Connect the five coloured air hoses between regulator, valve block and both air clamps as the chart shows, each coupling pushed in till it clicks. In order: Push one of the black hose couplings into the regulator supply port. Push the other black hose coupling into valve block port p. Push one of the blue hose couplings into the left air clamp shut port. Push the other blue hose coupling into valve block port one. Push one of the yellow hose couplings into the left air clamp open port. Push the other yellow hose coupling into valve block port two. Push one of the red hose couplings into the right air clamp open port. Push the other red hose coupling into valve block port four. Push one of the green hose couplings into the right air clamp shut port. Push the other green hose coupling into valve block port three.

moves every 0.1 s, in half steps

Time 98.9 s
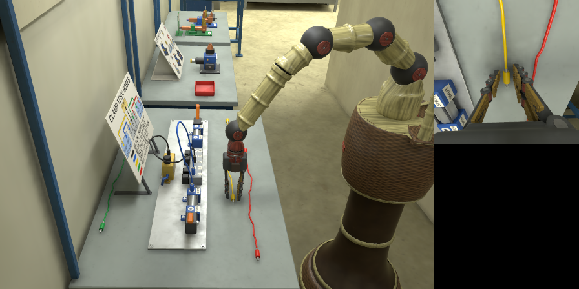C533 R519753550499600491600500499030e587604572

hold
hold
hold
hold
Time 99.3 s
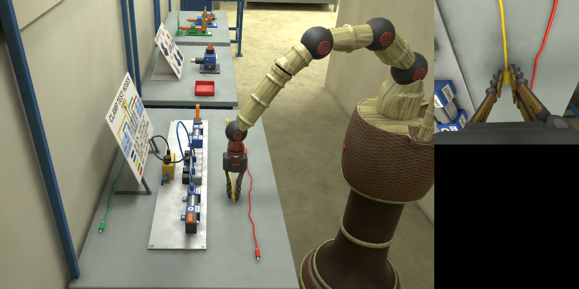C533 R519753550500600491600500499015e587605572

hold
hold
hold
hold
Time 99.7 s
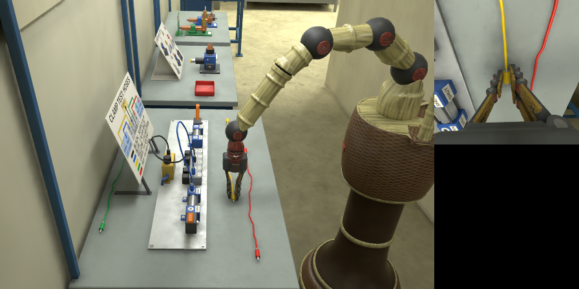C533 R519753550499600491600501499014e587604572

hold
hold
R503472505
R502446506501498502500
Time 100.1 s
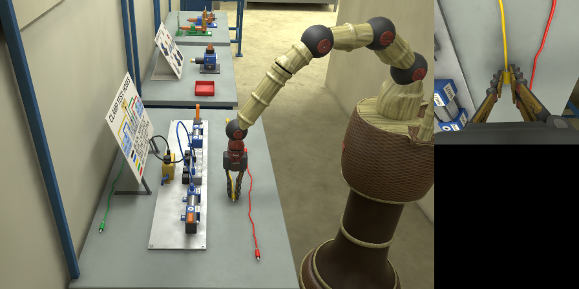C533 R519750550499600491600501500014e587603572

R497418502508492509500
R497410499518484517500
R491420489531476526500
R486438483538472530500
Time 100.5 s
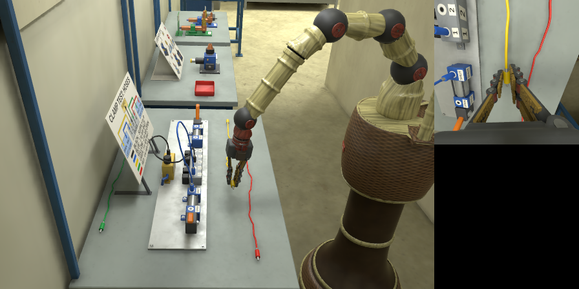C533 R517734549485599505598514514014e594589568

R483450477544468531500
R482454476544466531500
R478456473544466531500
R477458472542462533500
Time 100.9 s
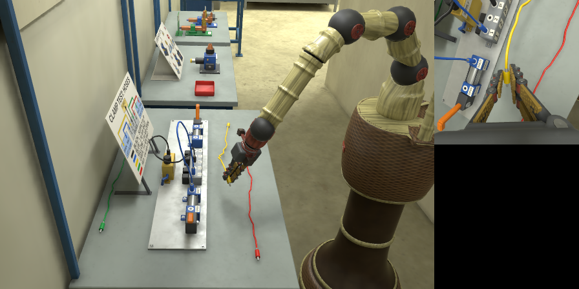C533 R513725544461588527587525543014e603586557

R474464467539458532500
R474470462535456530500
R471476459531454530500
R470480457528452529500
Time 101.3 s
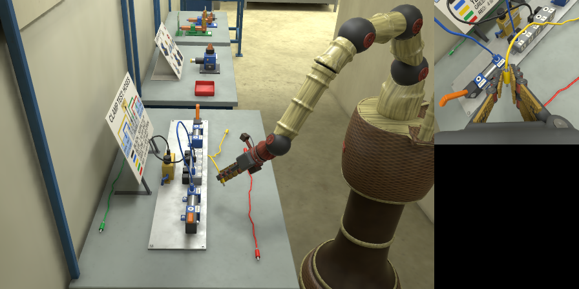C533 R507720536435570530562526574014e610591550

R470486457528450529500
R469490456527450531500
R468494454526452533500
R465496453528454537500
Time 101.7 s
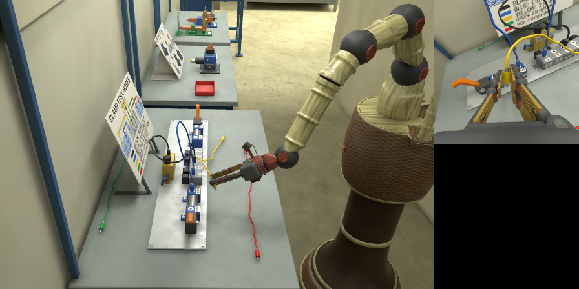C533 R499719526414549516528518594014e613600549

R463502453530458540500
R458508456531464542500
R450518466526472540500
R444528476518482536500
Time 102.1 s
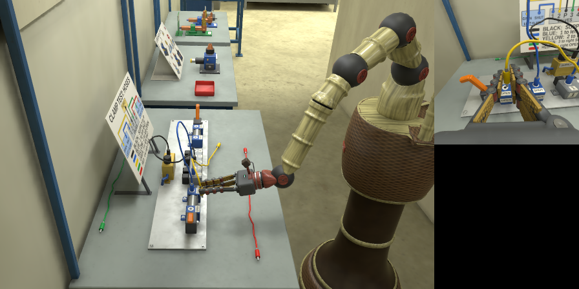C533 R489723518402521503504502600014e610619548

R448532488509490530500
R458528498502494522500
R478514502
R497500502500498504500
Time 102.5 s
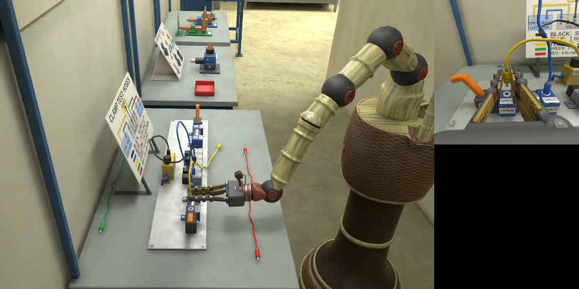C533 R481728517400509500500499600014e605638548

hold
hold
hold
hold
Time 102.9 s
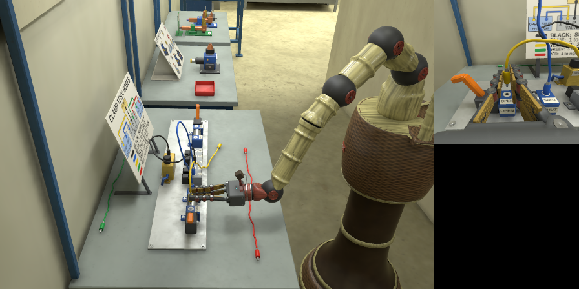C533 R481728517400508500500499600014e605638548

R503512501498500501500
R506524501
R507526500
R506518501
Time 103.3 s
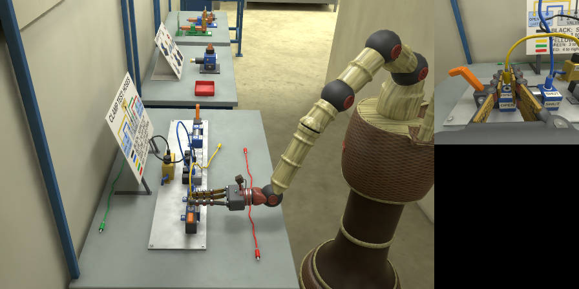C533 R481733516400508500500500600014e605642548

R504514502499500498500
R504512502
Re503524501
R504504502500500500500
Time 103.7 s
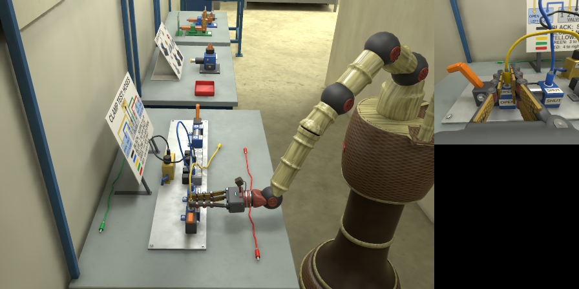C533 R481735517400508500500500600014e605645548

hold
hold
R504506502
R506512501501500497500
R506518501
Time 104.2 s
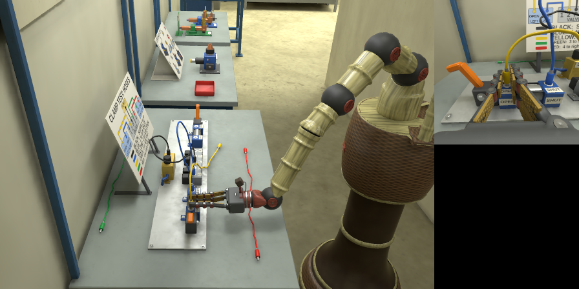C533 R481736517400508501501500600014e605647548

R507518503
R507520503500500496500
R507524503
R508524502
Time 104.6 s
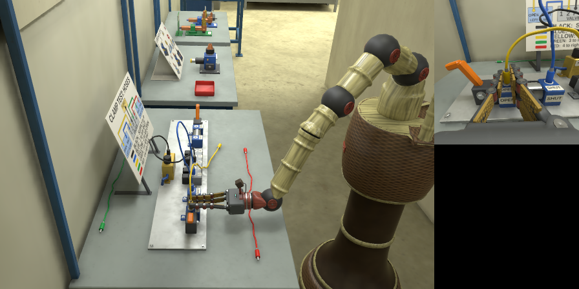C533 R481737517400507501501500600014e605648548

hold
hold
R507510503
R507504503
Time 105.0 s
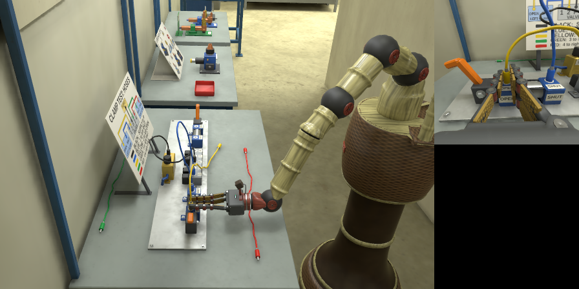C533 R481738517400508501501500600014e605649548

R504500502501498497500
R504494502
hold
R504494502500500500500
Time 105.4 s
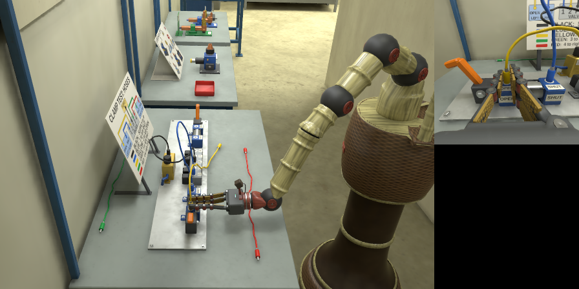C533 R481738517400509501501500600014e605647548

hold
hold
hold
hold
R507492503
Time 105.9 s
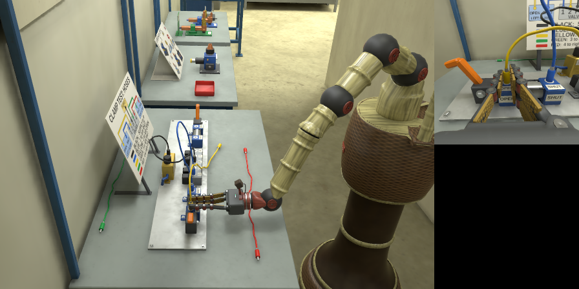C533 R481738517400508501501500600014e605647548

hold
hold
R507494503
R507494503500500500510
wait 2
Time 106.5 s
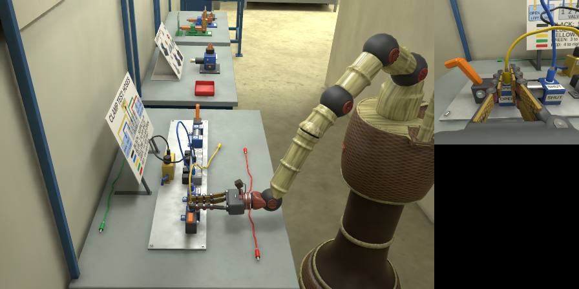C533 R481738517400508500500500600014e605647548

hold
hold
hold
hold
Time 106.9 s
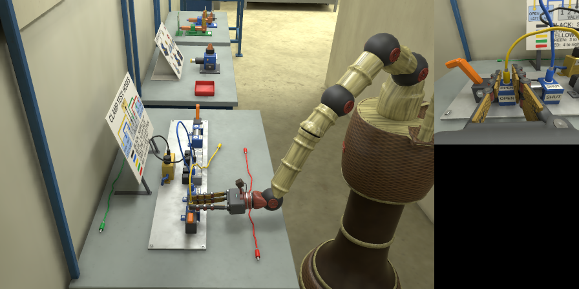C533 R482737517400508501501500600024e605647548

hold
hold
hold
R527490502499500498500
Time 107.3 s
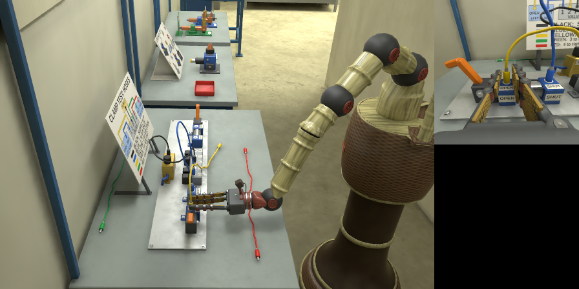C533 R482738517400508501501500600024e605647548

R549484502498500494500
R562474504495502482500
R560464509492502469500
R559460515486504464505
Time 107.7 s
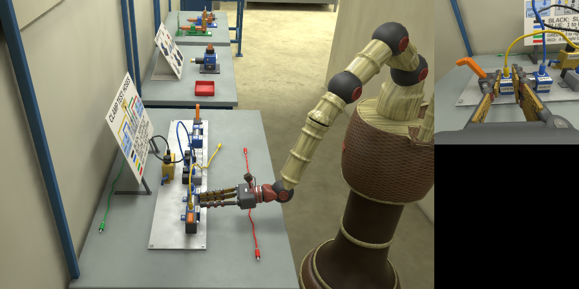C533 R493734517402521500501503600024e610631548

R549466533468514461500
R537472550450526463500
R522476560439534468500
R515482564437538471500
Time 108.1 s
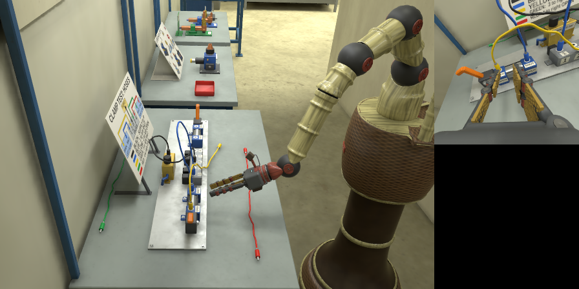C533 R501728526411546503520532593029e614610554

R511482566438544478500
R511482566439548479500
R510484565442550483500
R508484568443552484500
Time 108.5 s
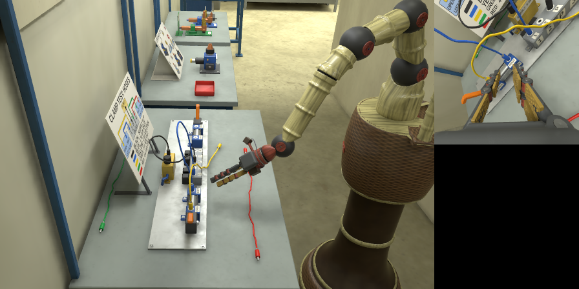C533 R503725539421560507552562559029e617600562

R507488571446554487500
R505486571449556490500
R506490569448560493500
R506490569450560496500
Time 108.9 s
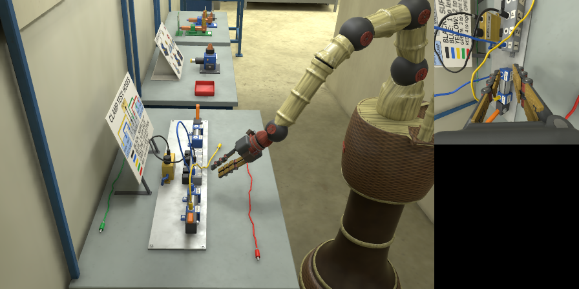C533 R504724554429570511571571506029e617595570

R506492569451560498500
R505492571452562500500
R504494573454564503500
R504494573458564505500
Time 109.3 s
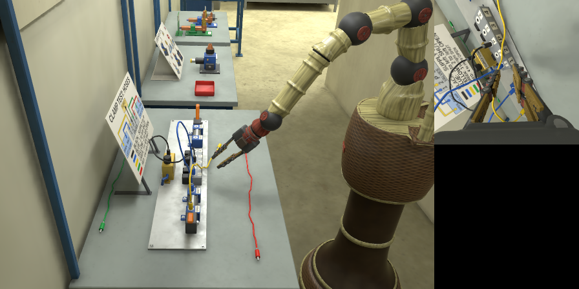C533 R505723569435575516560563451029e618593576

R505496571457562506500
R505496571458562508500
R504496573459564510500
R504500573458564508500
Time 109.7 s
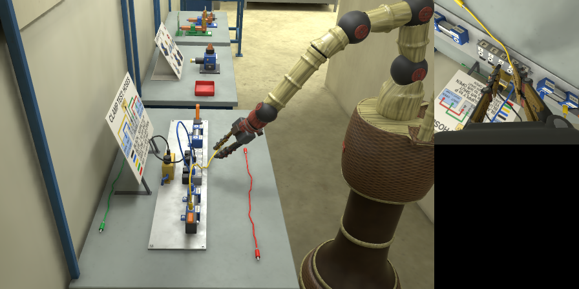C533 R505723584440577521524543413029e619594582

R504502573457564506500
R504502573458564505500
R504504573459564502500
R503506572460564500500
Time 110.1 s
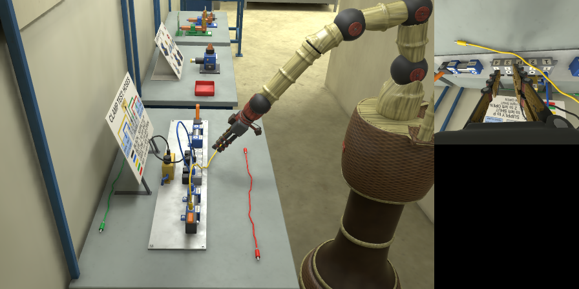C533 R505724599447582522478512403029e616593589

R503506572460566497500
R506508572461566494500
R505510571461566491500
R506512569465566489500
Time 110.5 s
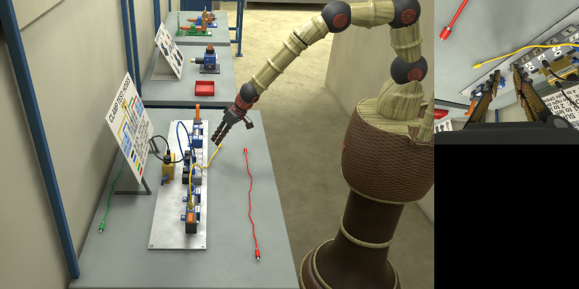C533 R505726613458589520440490421029e606589598

R505514568467568485500
R507514567468568483500
R506518565472570482500
R505522563475570480500
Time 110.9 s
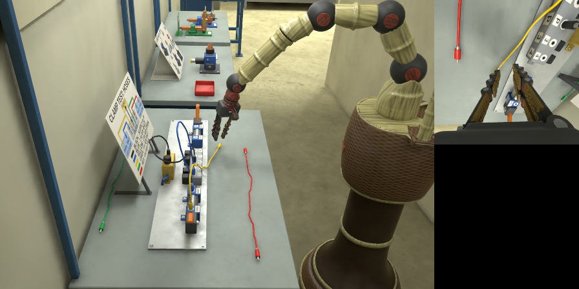C533 R506731629480597513406485470029e597592608

R503530557480570480500
R503538550485568481500
R508548531490558485500
R506548513494544490500
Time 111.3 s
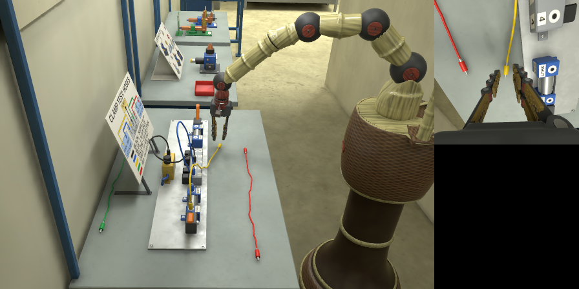C533 R506740639499600505402498519029e589606616

R506530501497524495500
hold
hold
Re465486505
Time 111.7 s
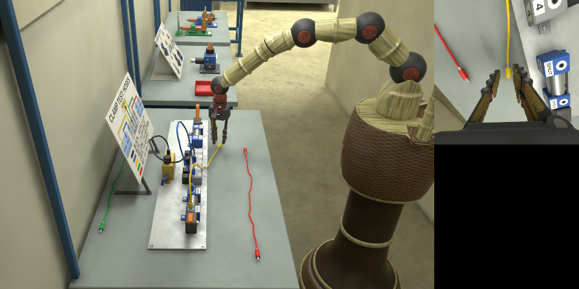C533 R507744639502600504404500529029e587610617

R503498501
hold
R500500500
R500500500
